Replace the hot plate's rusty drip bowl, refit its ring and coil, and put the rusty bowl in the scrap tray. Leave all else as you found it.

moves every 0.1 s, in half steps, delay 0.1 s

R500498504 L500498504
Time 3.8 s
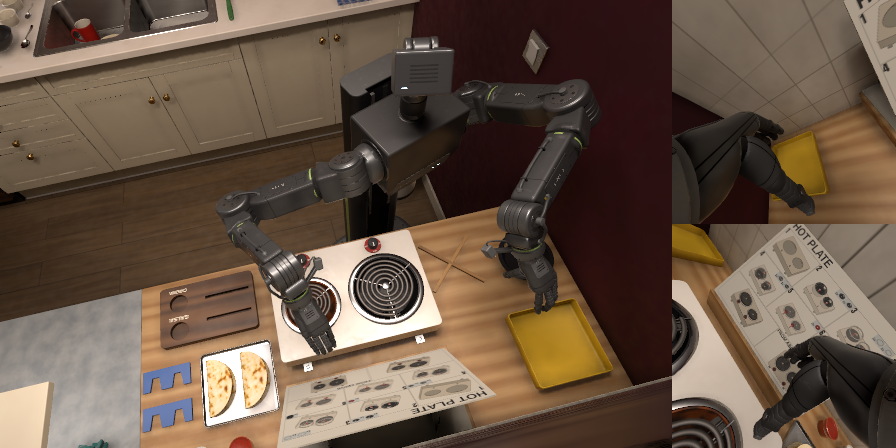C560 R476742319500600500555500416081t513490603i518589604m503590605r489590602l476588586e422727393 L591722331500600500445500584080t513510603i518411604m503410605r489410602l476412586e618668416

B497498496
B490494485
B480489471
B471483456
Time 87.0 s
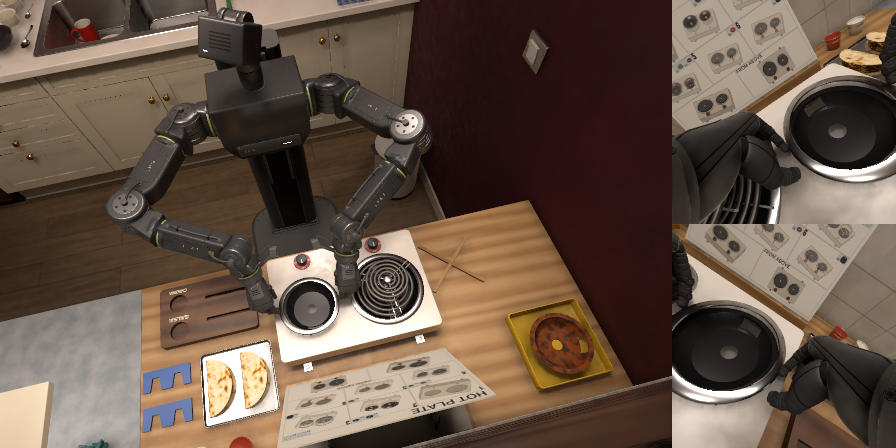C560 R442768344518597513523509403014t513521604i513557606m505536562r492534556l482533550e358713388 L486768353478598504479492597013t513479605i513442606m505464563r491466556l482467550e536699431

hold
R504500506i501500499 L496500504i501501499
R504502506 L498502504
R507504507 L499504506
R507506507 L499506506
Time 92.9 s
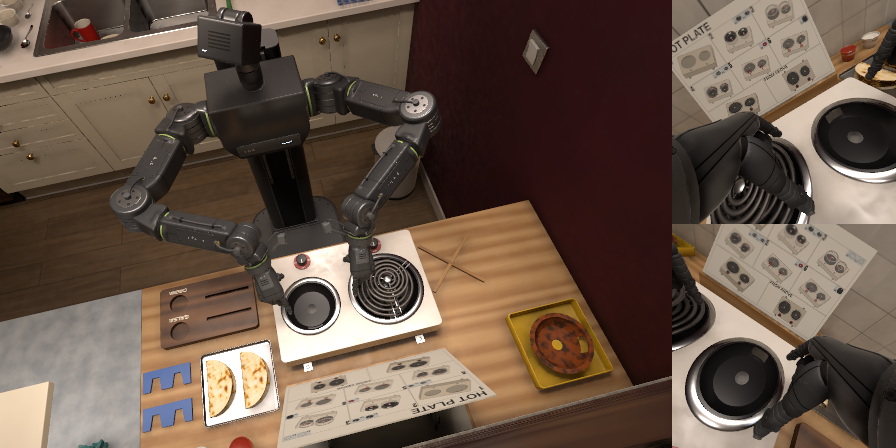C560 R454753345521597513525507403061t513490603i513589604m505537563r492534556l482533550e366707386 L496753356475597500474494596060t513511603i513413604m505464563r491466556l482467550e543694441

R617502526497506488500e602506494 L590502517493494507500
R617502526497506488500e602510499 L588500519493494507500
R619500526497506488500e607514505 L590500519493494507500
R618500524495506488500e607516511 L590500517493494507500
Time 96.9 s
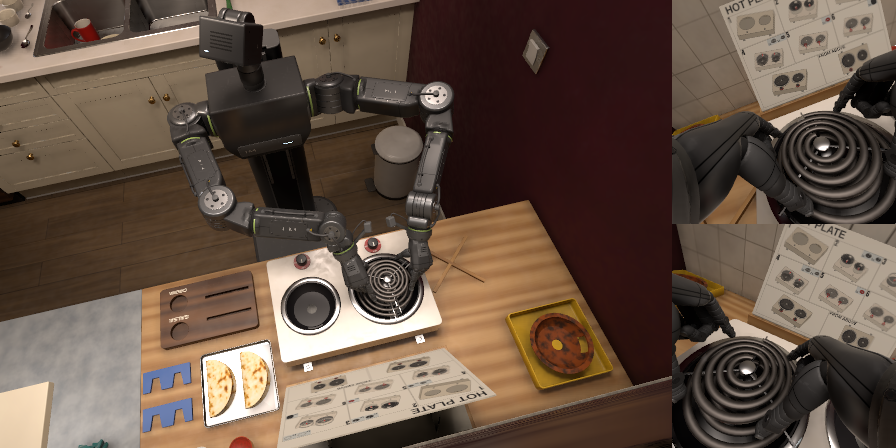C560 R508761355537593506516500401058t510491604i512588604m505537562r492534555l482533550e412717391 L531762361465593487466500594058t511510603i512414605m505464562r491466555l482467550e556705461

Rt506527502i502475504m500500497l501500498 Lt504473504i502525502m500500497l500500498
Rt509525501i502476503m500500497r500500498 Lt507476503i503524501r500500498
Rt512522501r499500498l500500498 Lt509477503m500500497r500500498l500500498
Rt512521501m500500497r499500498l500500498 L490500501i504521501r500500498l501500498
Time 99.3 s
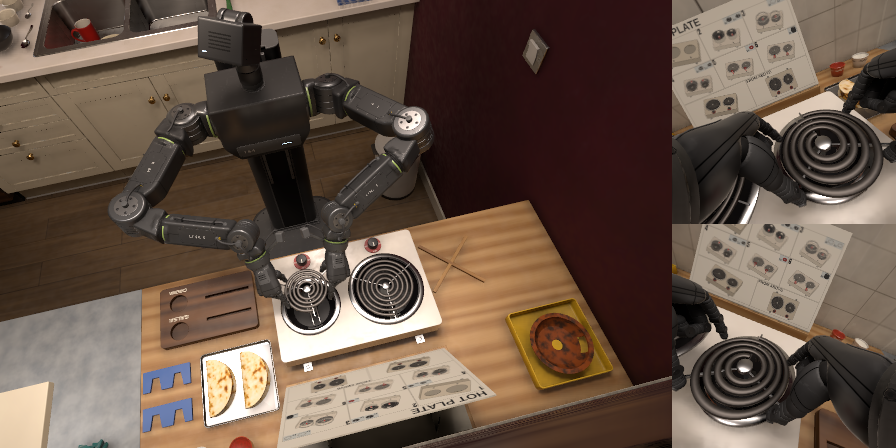C560 R452760350537593506512502401041t505506605i509580606m505538553r492536546l481535542e358715388 L477761355465593490468498595048t507502605i509420606m505463553r492464547l482465543e537699432

L490502501500502502500
hold
hold
R509504513500506498500 L490502501500508500500
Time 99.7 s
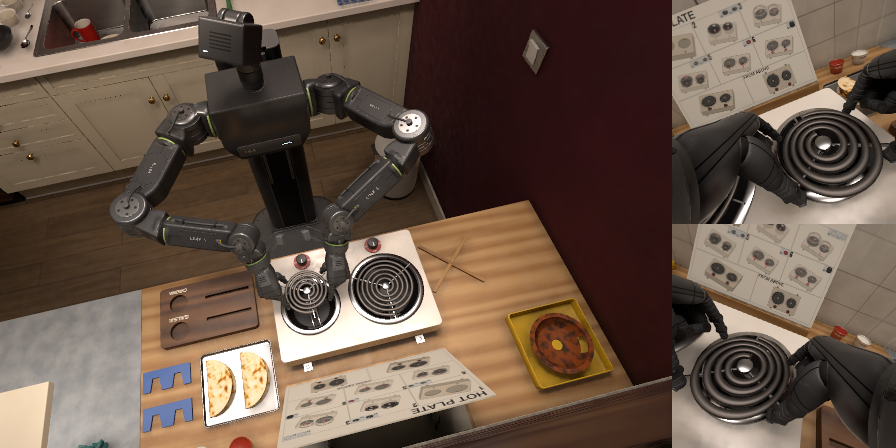C560 R451763350536593508512503401041t505506605i509580606m505538553r492536546l481535542e358716388 L477763355464593491469497595048t507502605i509420606m505463553r492464547l482465543e537700432

R509510517500512498500t511516501i503480502 L492506501498516498500
R510516519498512496500 L494514500498516498500
R509520515500508498500 L492516501498512500500
R509520509 L492518501500506500500
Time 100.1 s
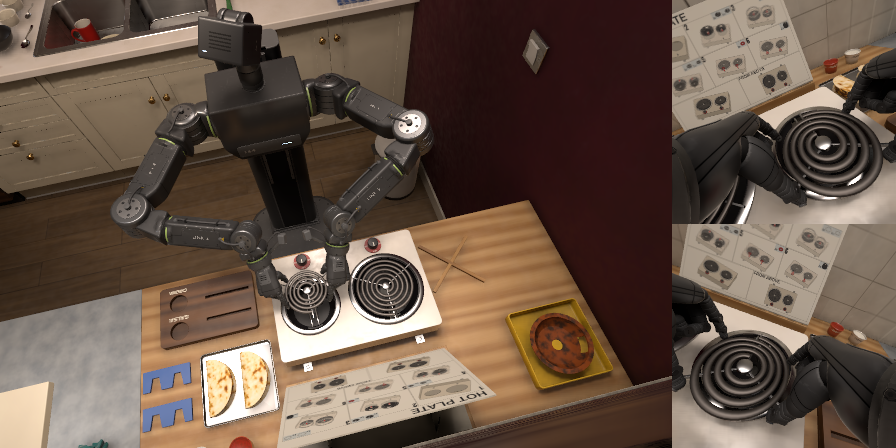C560 R451764351537593505506503400041t505505605i509580606m505538553r492536546l481535542e359717387 L477764355465593493475497597048t507502605i509420606m505463553r492464547l482465543e538701432

R508518503500500498500 L492516497
R510514499 L492514495
R510510497t512516500 L491512493
R510508497 L491508493
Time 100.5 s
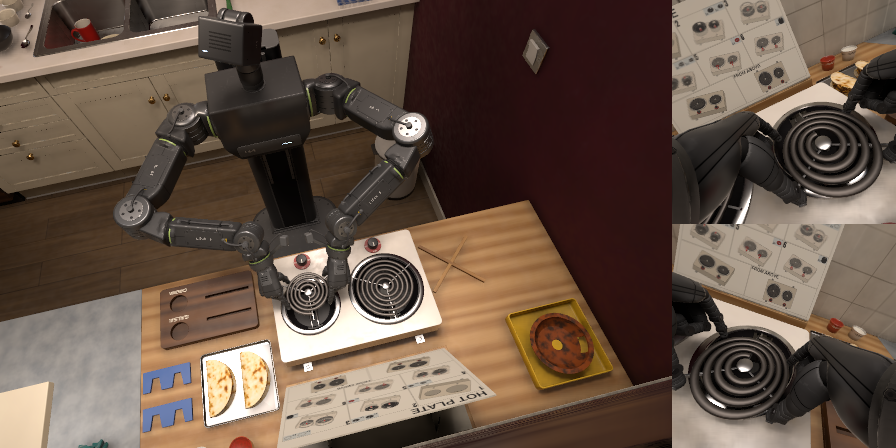C560 R451767351538592504504503400041t505505605i509580606m505538553r492536546l481535542e359719387 L477767354465593494477497597048t507502605i509420606m505463553r492464547l482465543e537703432

R510506497 L491504493e489500489
R510504497 L491502493t513480502i503523501e489498489
R510502497 L491500493
R510500499
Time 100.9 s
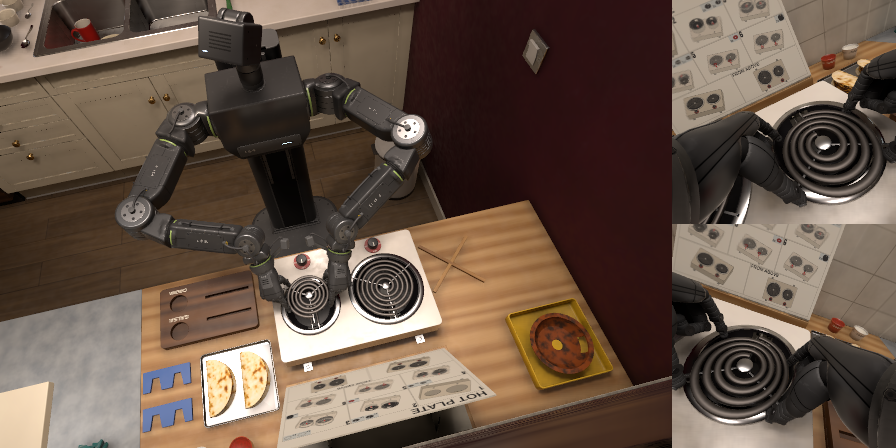C560 R452769349538592504504503400041t506505605i509580606m505538553r492536546l481535542e360720387 L478769352465594495477497597048t507502605i509420606m505463553r492464547l482465543e536703431

hold
hold
hold
R510496505 L490498501
R510496503500498500500 L490498499
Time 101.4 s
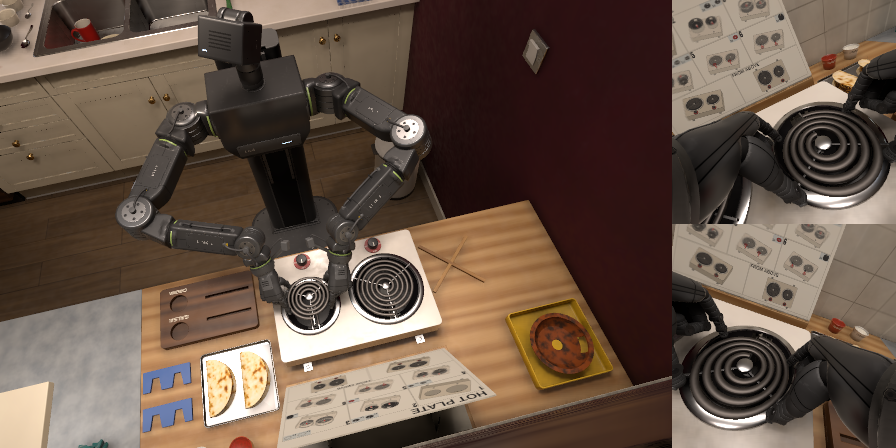C560 R452769348538592504504503400041t506505605i509580606m505538553r492536546l481535542e360720387 L478769352465594494477497597048t508502605i509420606m505463553r492464547l482465543e536703430

R510496501 L492496497
R510496501t513517500 L492496497500500504500
R510496501 L492496497
R510496499 L492498495
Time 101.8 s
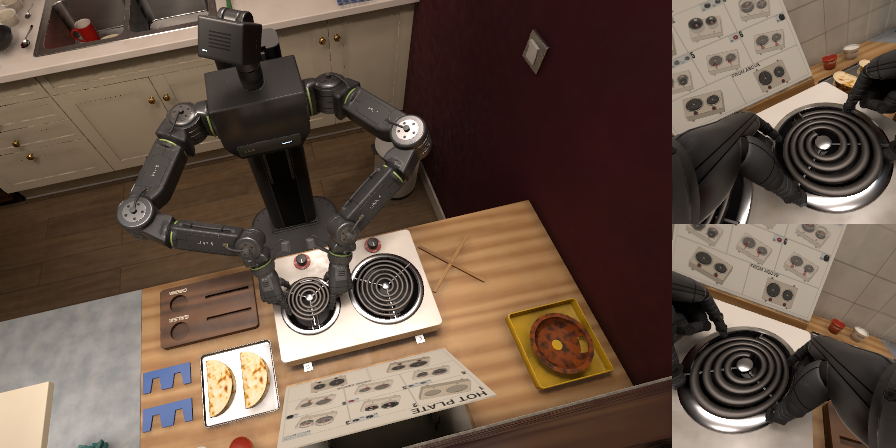C560 R452769348537593504504503400041t506505605i509580606m505538553r492536546l481535542e361720387 L478769351465593495477497597048t508502605i509420606m505463553r492464547l482465543e536703430

R510498497 L492498495
R512498497 L491498493
R512498497 L491498493498502500500
R510498497 L489498493
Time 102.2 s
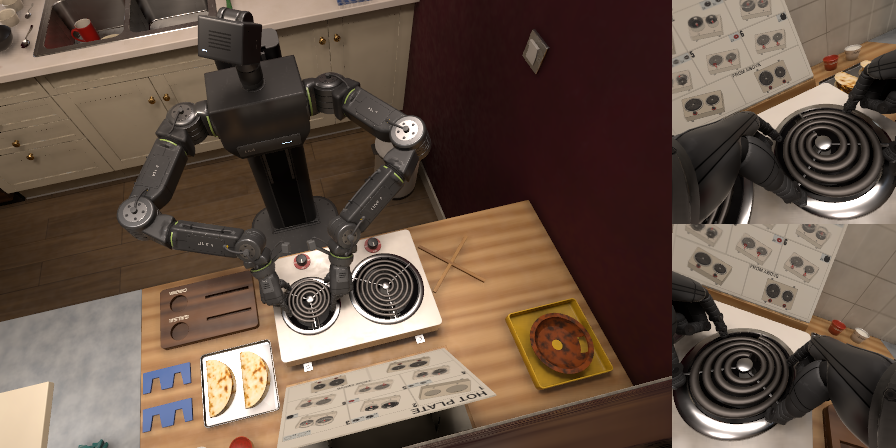C560 R453769346537593504504503400041t506506605i509580606m505538553r492536546l481535542e361720387 L479769349464593495477497597048t508502605i509420606m505463553r492464547l482465543e536703430

R510500497 L489500493
R510500499498500498500 L490500495498500500500
R510500501 L490500497
hold
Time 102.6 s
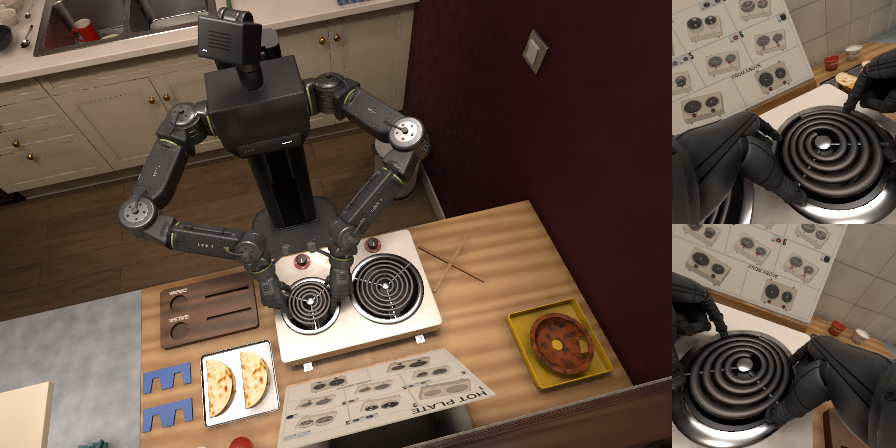C560 R453769345537593504504502400041t506506605i509580606m505538553r492536546l481535542e362720387 L479769348465593494477497597048t508502605i509420606m505463553r492464547l482465543e535703429

hold
R508498505500498498500
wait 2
R508502503498498498500 L490500499496500500500t513481502
R510504501496498496500 L490500497494500500500
R510504499494498497500 L490500495492500501500
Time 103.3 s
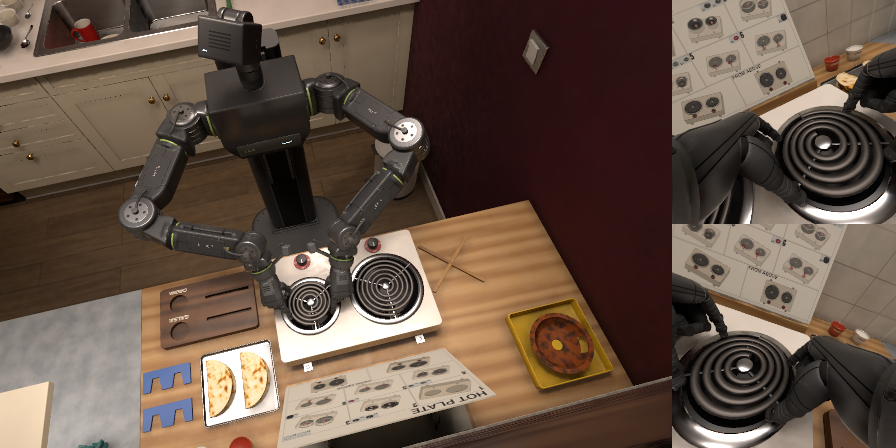C560 R453769345537593503504502400041t506506605i509580606m505538553r492536546l481535542e362720387 L479769348465593493477498597048t508502605i509420606m505463553r492464547l482465543e535704429

R510502499 L490500495
R512500497 L492500495496502500500
R512498495 L491498493
R511498493t513518500i502482501 L493500491
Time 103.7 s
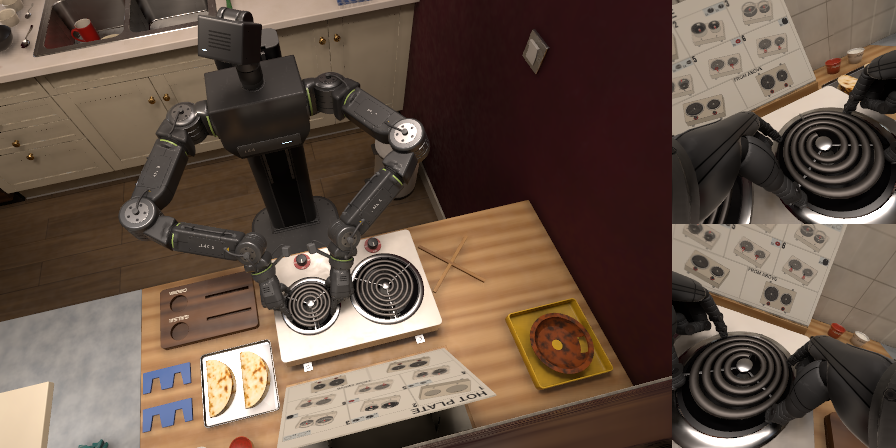C560 R453770344538592501504499400041t506505605i509579606m505538553r492536546l481535542e362721387 L479769347465593491476501597048t508503605i509421606m505463553r492464547l482465543e535705429

R513500493t507518500i504483501 L493500489
R513500491 L493500487t514478503i503519501
R513500491 L493498487
R513500491 L493498485t514476503i502515500
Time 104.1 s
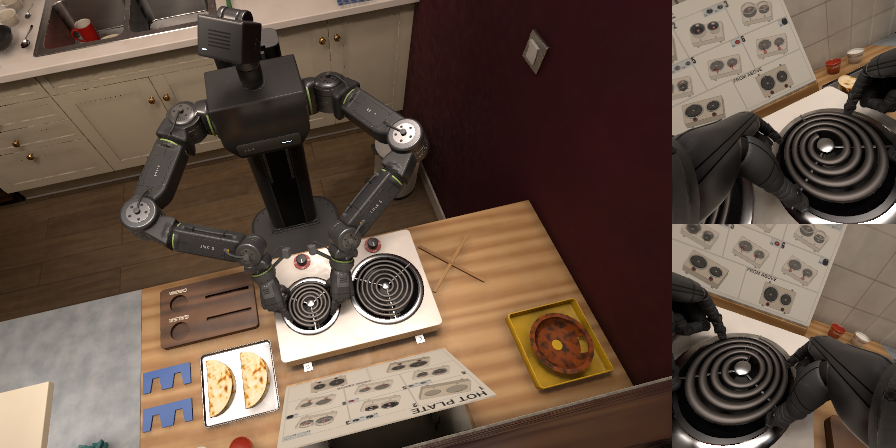C560 R453769342538592501504499400041t504502604i510575607m505538553r492536546l481535542e363721387 L479769345466593491477501597050t508507604i510425607m505463553r492464547l482465543e534705428

R513500491 L493500485t504473503i503516500
hold
Lt506472503i504515499
Rt511523500i503486500
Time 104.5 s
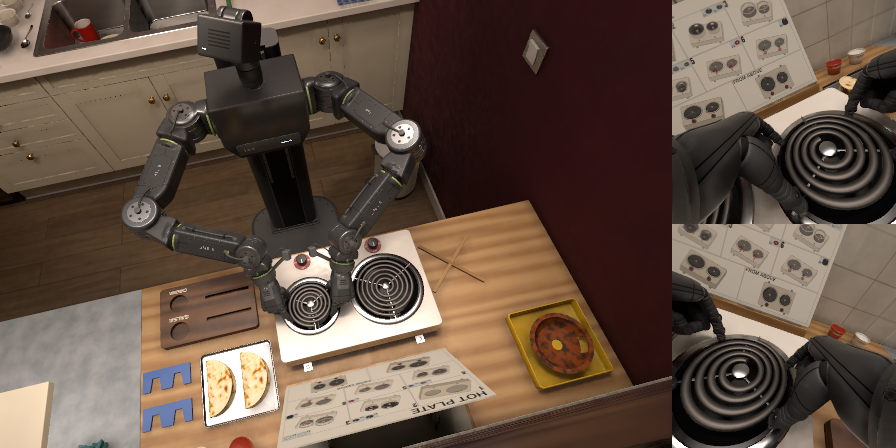C560 R453770341538593501504499400041t501502604i510572607m505538553r492536546l481535542e364721386 L479769344466593491477501597050t506508603i510429607m505463553r492464547l482465543e533705427

hold
hold
R512500501498496498500t509517501i503490500 L492500499498498502500t507472504i503513500
R510500503500492498500t503506501i501497500 L492502505498496502500t508480504i503506501m500500502r500501501l500500501
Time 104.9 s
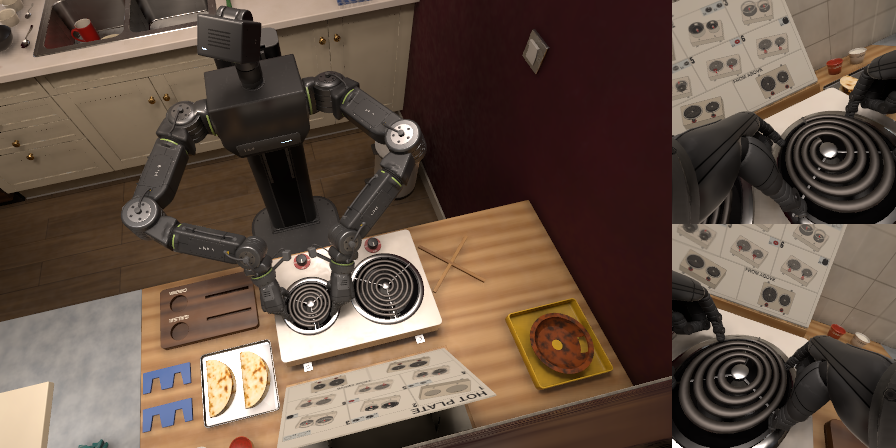C560 R453770341538593501504499400040t501502604i510571607m505538553r492536546l481535542e364721386 L479769344465593491477501597049t505508603i510430607m505463553r492464547l482465543e533705427

R510500503500490500500t500499500i500501500 L493502509498494502500t508493503i502492500m500501506r500503503l501502504
R506500505500490500500i500501500e502490498 L493504511498492502500t509502500i503484497m500500507r500502507
R505500508500490500500t500499501i500500501e498492500 L493504513500492502500t509504500i502483497m500500505l501502505e500496502
R499500510500490500500t501499501i500500501 L493502515500492502500t511504500i501487497m500500505
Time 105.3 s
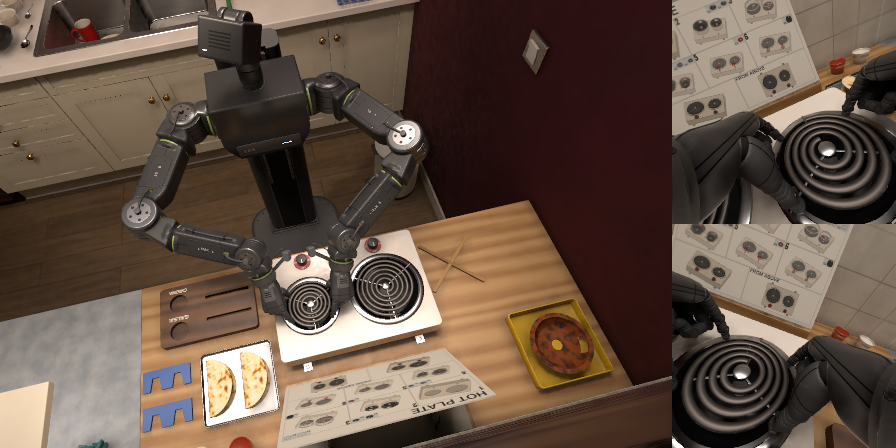C560 R454770341538593502508499400045t500499603i510575607m505538553r492536546l481535542e363721386 L479769345465593490474501596052t504507603i512421606m505463558r492466550l482467546e534705428

R497498510t503494500i501504500m500500501r500499501l500500501 L497496516500494502500t510502500i500495499r500500502l500500503
R495496510500494500500t508489498i502508498m500499505r500497503l501498502 L503494516500494500500t509499501i500501500
R491484509t510486497i503511497m500500505r500499504l500499503 L509484513t508498501i500502501r500500501
R487470507t511486497i504512497m500500505r500499503l501499505 L511470511
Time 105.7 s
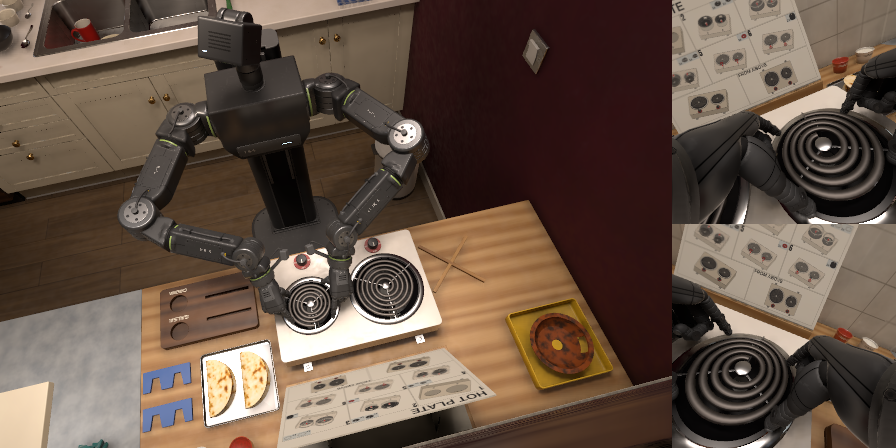C560 R453769342538593504512500401052t506495604i510581606m505537556r492534548l482534544e362720387 L479770347465593489470500595062t515513603i513411604m505463563r492466555l482467550e535705429

R484452505t505496499i504512496m500500505r500500505 L511452509t502498501
R484438505t501501500i501506498 L511438511t496499500
R481424512t499503501i499500500r500500504l500499502 L514424519t495500500
R476416520r500500502l500500501e475454508 L513416531e519456533
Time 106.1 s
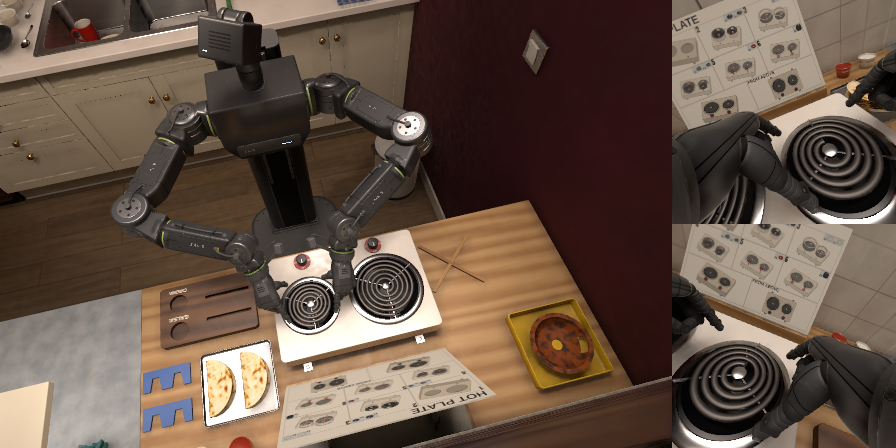C560 R451763342538593504513499401063t513488602i514590604m505537561r492534553l482533548e359717387 L481763348465593488469500595061t517511603i513411604m505463563r492466555l482467550e537701431

R469410535l500500501 L514408543t498500500e524452542
R465412541r500500501l500500501 L512412551e526458546
R473436532 L509436541t499500500e519470535
R486466519
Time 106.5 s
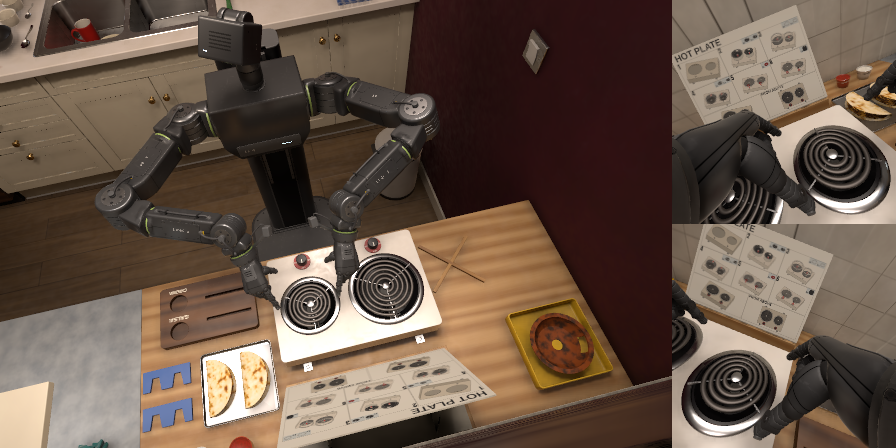C560 R446746348538592504513499401061t512489603i512589604m505537562r492534555l482533550e353709389 L483746355465593488469501595061t513511603i513411604m505463563r492466555l482467550e541694438

hold
L500500500
hold
hold
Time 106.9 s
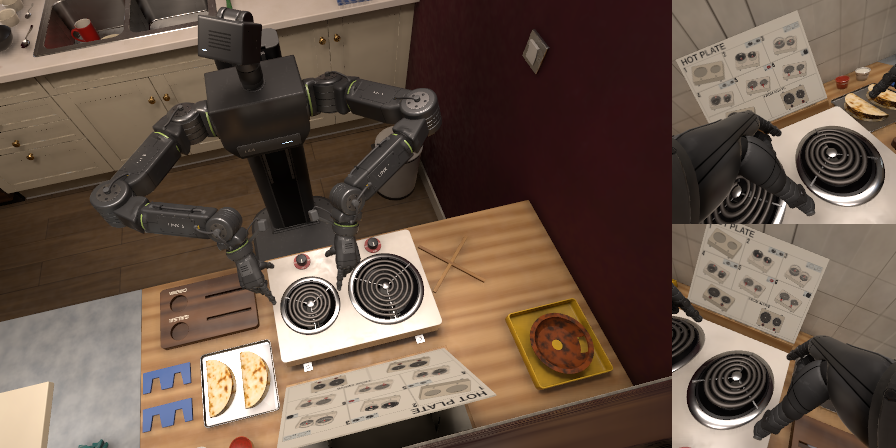C560 R444744349538593504513500401061t512489603i512589604m505537562r492534556l482533550e351706390 L484744357465593489469500595060t513511603i513411604m505463563r492466555l482467550e542692440

R500498504
L500498504
L502498504
hold
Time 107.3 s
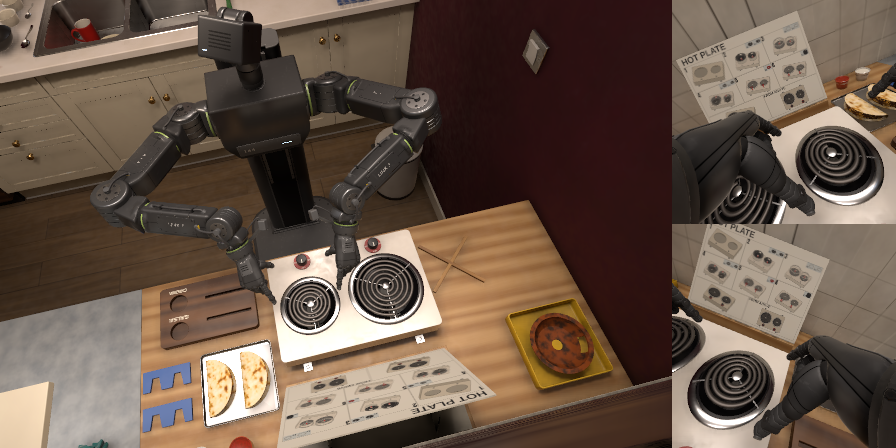C560 R445744349538593504513500401061t512489603i512589604m505537562r492534556l482533550e351706390 L484744357465593489469500595060t513511603i513411604m505463563r492466555l482467550e542691441

hold
hold
hold
hold
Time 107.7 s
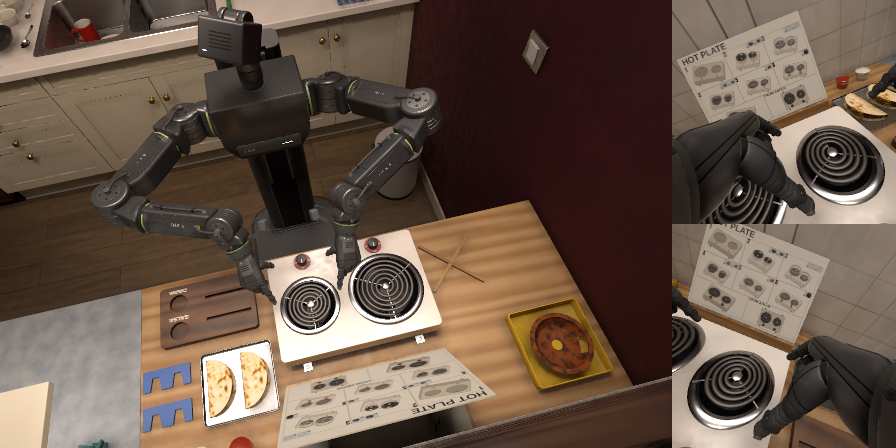C560 R445744349537593504513500401061t512489603i512589604m505537562r492534556l482533550e351706390 L484744357465593489469500595060t513511603i513411604m505463563r492466555l482467550e542691441

hold
hold
hold
hold
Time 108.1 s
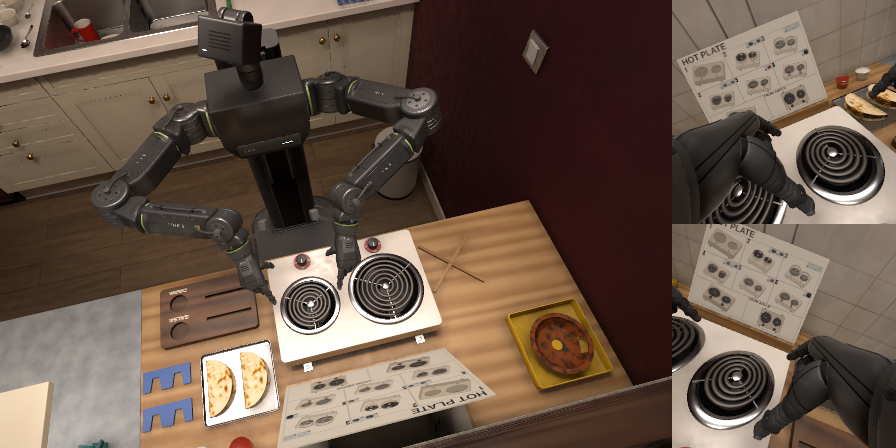C560 R445744349537593504513500401061t512489603i512589604m505537562r492534556l482533550e351706390 L484744357465593489469500595060t513511603i513411604m505463563r492466555l482467550e542691441

done
